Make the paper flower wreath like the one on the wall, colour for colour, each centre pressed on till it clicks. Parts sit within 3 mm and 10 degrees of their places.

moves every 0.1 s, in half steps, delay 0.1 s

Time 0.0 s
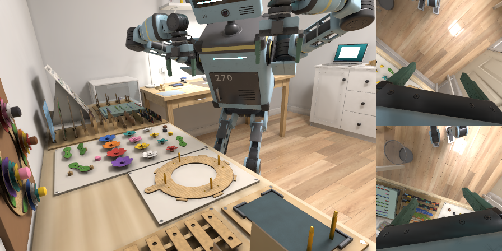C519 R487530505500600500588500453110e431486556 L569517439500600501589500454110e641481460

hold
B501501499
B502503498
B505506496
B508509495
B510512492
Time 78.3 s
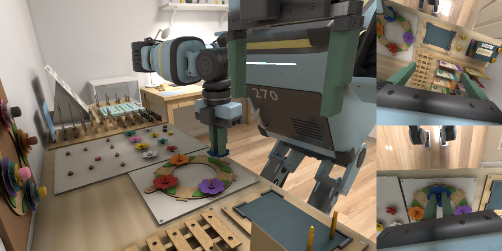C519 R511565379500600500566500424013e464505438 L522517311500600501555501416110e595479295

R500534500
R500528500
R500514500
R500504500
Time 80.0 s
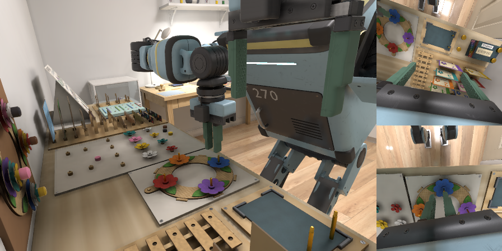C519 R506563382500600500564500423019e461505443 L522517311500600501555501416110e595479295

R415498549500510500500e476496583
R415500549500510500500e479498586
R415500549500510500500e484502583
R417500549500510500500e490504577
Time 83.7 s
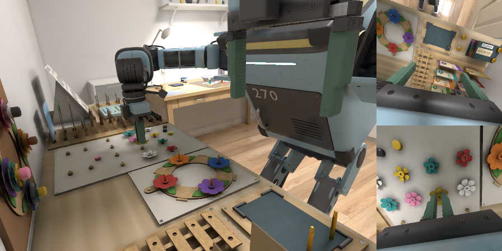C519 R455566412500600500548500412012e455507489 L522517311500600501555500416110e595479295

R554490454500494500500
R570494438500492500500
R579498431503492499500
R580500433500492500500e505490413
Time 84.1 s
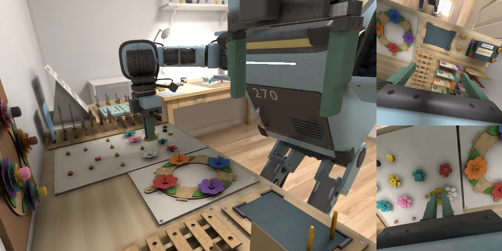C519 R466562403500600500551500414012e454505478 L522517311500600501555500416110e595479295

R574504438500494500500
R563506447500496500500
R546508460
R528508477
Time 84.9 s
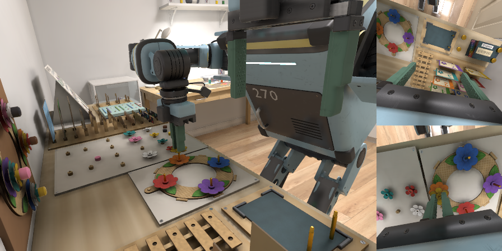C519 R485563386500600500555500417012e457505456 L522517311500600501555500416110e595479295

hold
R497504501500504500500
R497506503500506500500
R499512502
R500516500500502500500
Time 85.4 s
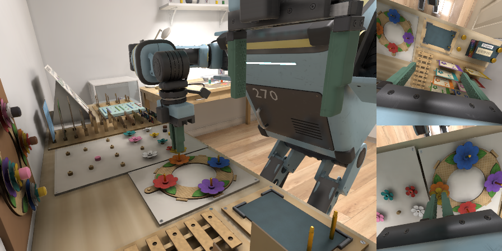C519 R485564386500600500553500415012e457505457 L522517311500600501555501416110e595479295

R500522500
R500524500
R500518500
R500510500
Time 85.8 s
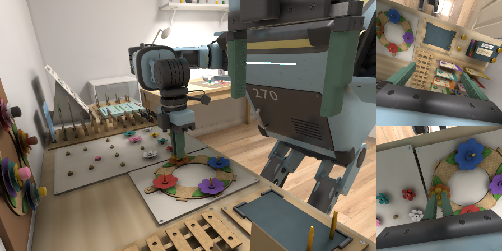C519 R485569386500600500553500415012e456508457 L522517311500600501555501416110e595479295

hold
R500502500
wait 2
R500500500500500500507
hold
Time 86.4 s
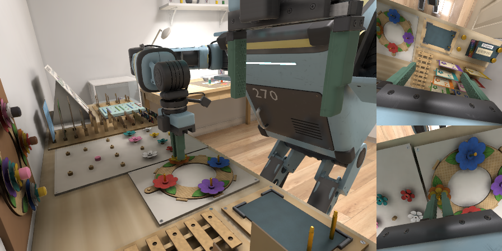C519 R485570386500600500553500415012e456509457 L522517311500600501555501416110e595479295

hold
hold
R500496500
R500472500
R497452503
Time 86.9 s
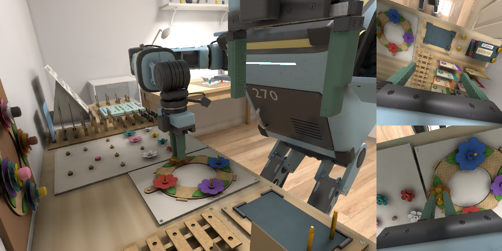C519 R485570386500600500553500415019e456508457 L522517311500600501555501416110e595479295

R485462514
R472488529500502500500
R453498550e489494566
R437500566500502500500
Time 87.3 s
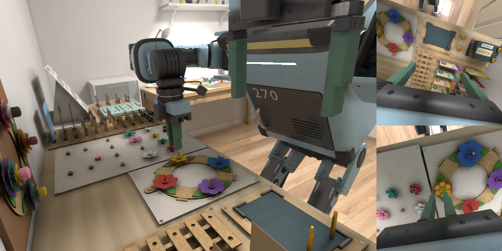C519 R482563389500600500552500415019e456505461 L522517311500600501555501416110e595479295

R431500572500502500500
R433504573501504498500
R431500572
R431500572500502500500
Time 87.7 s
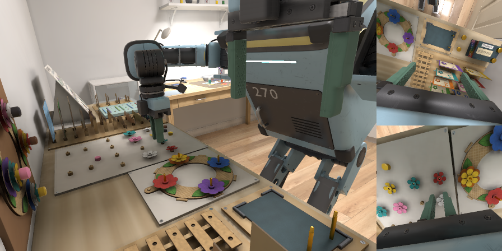C519 R468563405500600500550500414019e454505480 L522517311500600501555501416110e595479294

R431500572
R434502569500502500500
R443508560e513498557
R453514550502502501500
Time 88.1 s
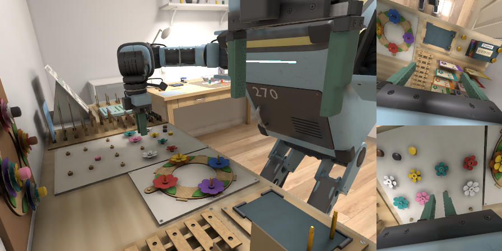C519 R454563420501600500549499413019e457507496 L522517311500600501555501416110e595479294

R468516534501502503500
R479512519
R491510510
hold
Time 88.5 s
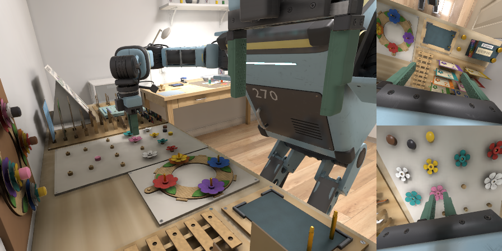C519 R446566428500600500548500412019e459508503 L522517311500600501555501416110e595479295

hold
hold
R503506499
R503514499
R503518499
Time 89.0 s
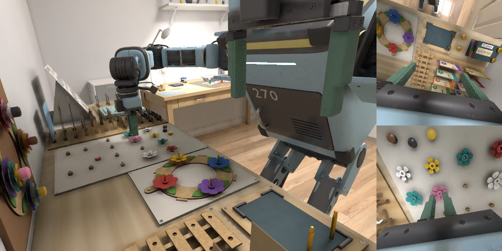C519 R446567429500600500548500412019e459508504 L522517311500600501555501416110e595479295

R500518500
R500514500
R500508500
R500504500
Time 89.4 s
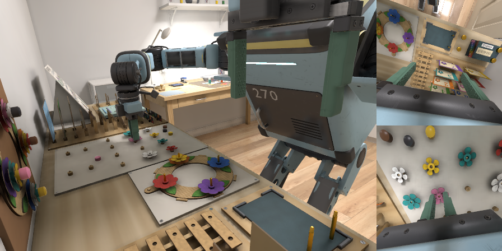C519 R446570428500600500548500412019e458509503 L522517311500600501555500416110e595479295

hold
R500502500500500500497
hold
R500502500500500500497
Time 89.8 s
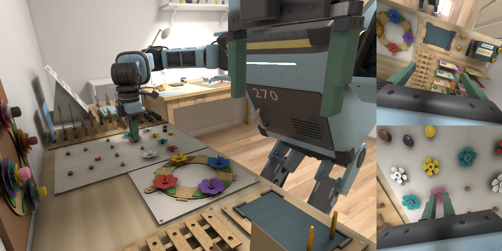C519 R446571428500600500548500412016e458510503 L522517311500600501555501416110e595479295

hold
R500500500500500500497
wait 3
R500472500
R503446497
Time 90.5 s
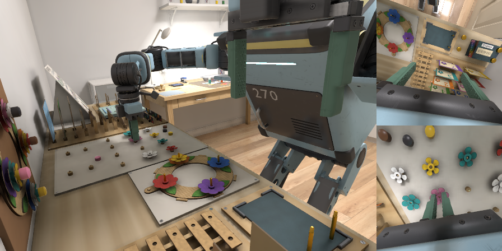C519 R446571428500600500548500412013e458510503 L522517311500600501555501416110e595479295

R510452482500498500500
R518476462501494498500
R529490436501490498500
R539494416500484500500e482486417
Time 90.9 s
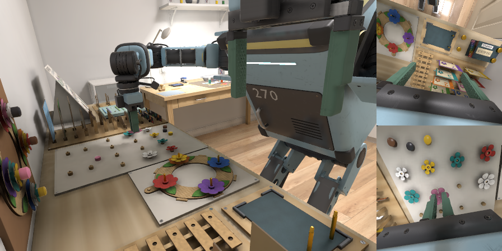C519 R448562424500600500550500413013e458507500 L522517311500600501555500416110e595479295

R545498405500480500500
R546500403500480500500
R547502404500480500500
R546500403500480500500
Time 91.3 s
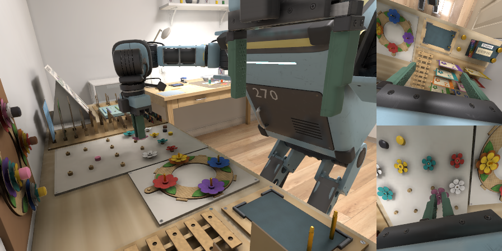C519 R457562405500600500561500421013e454505481 L522517311500600501555500416110e595479295

R546500403498480499500
R546500403498480499500e515498400
R546500403499480502500e522494404
R545500405499480502500e528496406
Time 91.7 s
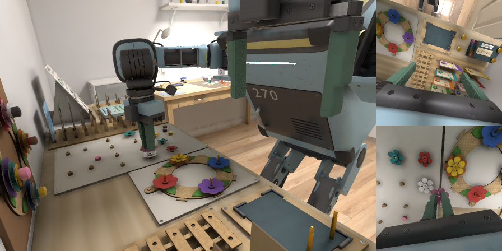C519 R467562384501600500572500431013e456505459 L522517311500600501555500416110e595479295

R543502413498484499500
R536510426498488499500
R524506445
R515508467
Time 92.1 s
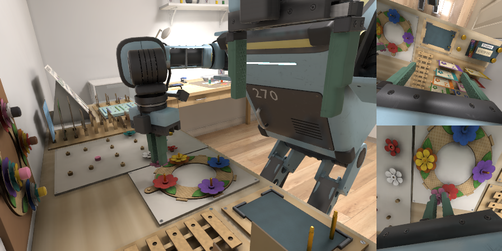C519 R475562365500600500580500440013e462506440 L522517311500600501555500416110e595479295

R507504485500500500500
hold
hold
R499504502
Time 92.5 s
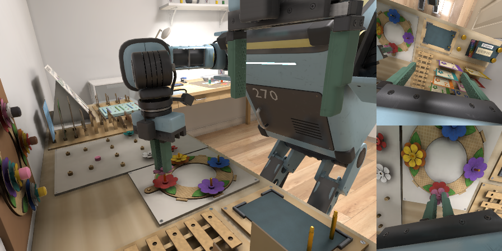C519 R478563361500600500581500441013e465506436 L522517311500600501555500416110e595479295

R500508500
R500512500
R500516500
R500522500
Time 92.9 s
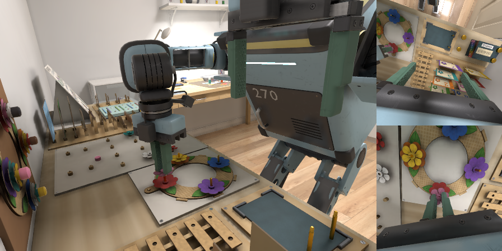C519 R478565361500600500581500441013e465507436 L522517311500600501555501416110e595479295

R500524500
R500518500
R500510500
R500504500
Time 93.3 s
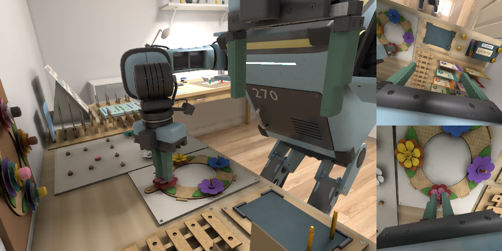C519 R478569361500600500581500441013e465509436 L522517311500600501555501416110e595479295

hold
hold
R500500500500500500506
hold
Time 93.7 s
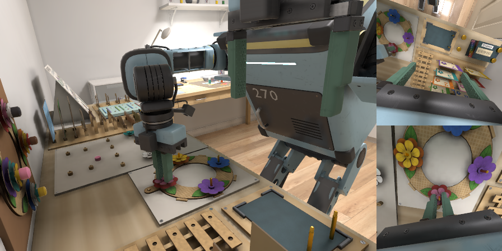C519 R478570361500600500581500441013e465510436 L522517311500600501555501416110e595479295

hold
hold
R500496500
R500472500
R497452503
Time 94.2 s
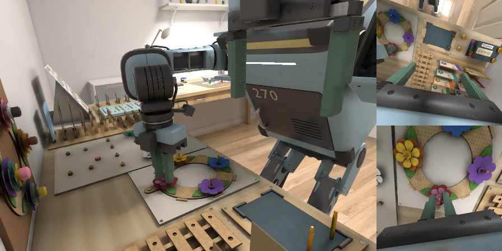C519 R478570361500600500581500441019e465510436 L522517311500600501555501416110e595479295

R490464520500502500500
R482486538500506500500
R469500564500510500500
R459500583500514500500
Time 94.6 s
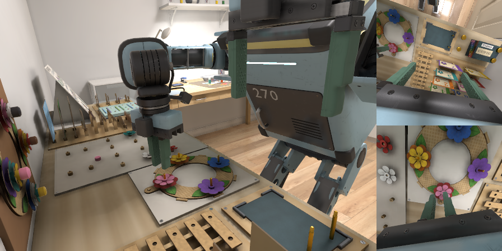C519 R476563365500600500579500439019e463506440 L522517311500600501555501416110e595479295

R454500592500514500500e469494591
R454500590500514500500e475494591
R454500592501516498500e481498593
R456498593503516499500e487500593
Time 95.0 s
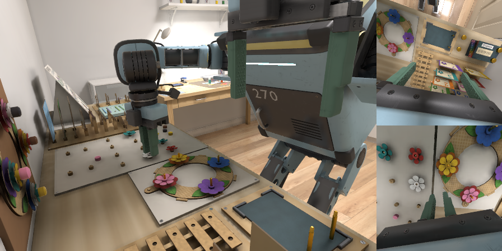C519 R466563384500600499573500431019e456505459 L522517311500600501555501416110e595480295

R456500593502514501500e494498592
R454500590500514500500
R454500590500514500500
R454500592500514500500
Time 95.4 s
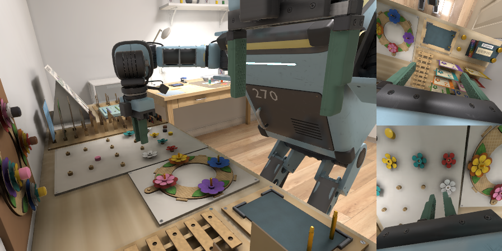C519 R457563403500600499564500424019e454505480 L522517311500600501555501416110e595479295

R454500592502514501500
R454500592503516499500
R454500592500516500500e524496581
R455502589500514500500e526498576
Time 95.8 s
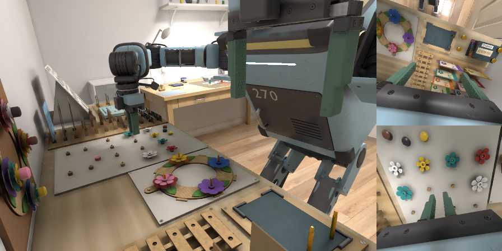C519 R447563424500600500556500417019e457507499 L522517311500600501555501416110e595480295

R462508578500510500500
R469516564500506500500
R478514543500504500500
R487514527
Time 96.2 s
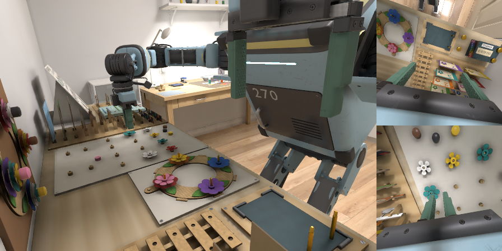C519 R439564441500600499549499413019e463508513 L522517311500600501555501416110e595479295

R494510513502500501500
hold
hold
hold
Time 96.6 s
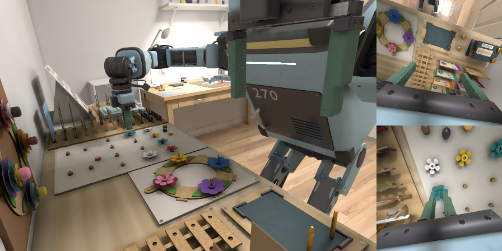C519 R437566444500600500548500412019e464509516 L522517311500600501555501416110e595479295

R501506498
R501514498
R500520500
R500520500
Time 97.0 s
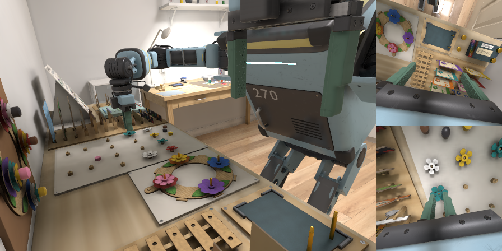C519 R437568444500600500548500413019e464509515 L522517311500600501555501416110e595479295

R500514500
R500508500
hold
hold
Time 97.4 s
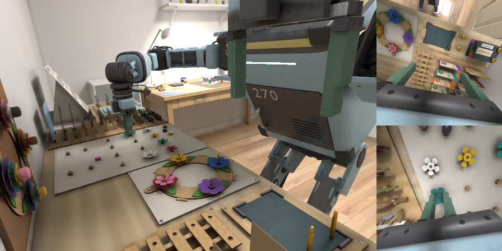C519 R437571444500600500548500412019e464510515 L522517311500600501555500416110e595479295

R500502500500500500497
hold
hold
R500500500500500500497
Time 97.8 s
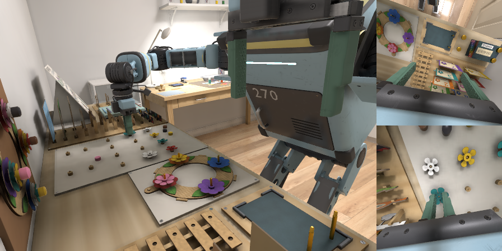C519 R437571444500600500548500413016e464510515 L522517311500600501555501416110e595479295

hold
R500500500500500500497
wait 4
R500472500
R503448497
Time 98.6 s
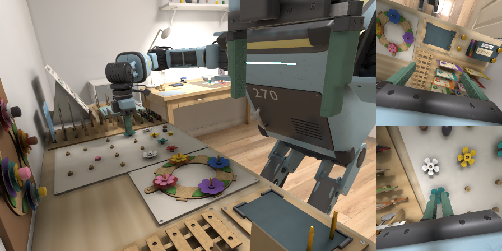C519 R437571444500600500548500413012e464510515 L522517311500600501555501416110e595479295

R512452481
R526474464500496500500e488484477
R544490443500492500500
R558496424500488500500
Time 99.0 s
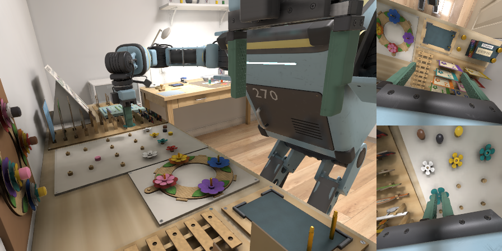C519 R440562440500600500549500413012e463507513 L522517311500600501555500416110e595480295

R563498413500488500500
R567500410500488500500
R567500410500486500500e478490411
R566500412501486498500
